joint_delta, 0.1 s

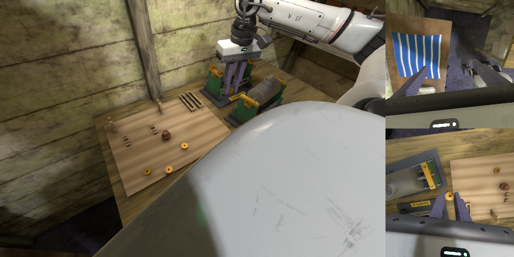R joints 96 91 -87 104 -88 98 -137, 362 -499 178, 1 0 -100, 49 87 1, 25. L joints -34 128 37 86 121 -89 19, 466 398 295, 0 0 -100, 0 -100 0, 128. Torso joints 388. Base. Head -46 50. Camera 124 -55 533, 45 -46 -77, -72 -70 0

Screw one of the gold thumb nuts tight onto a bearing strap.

R518542532489503555382494 B500500500
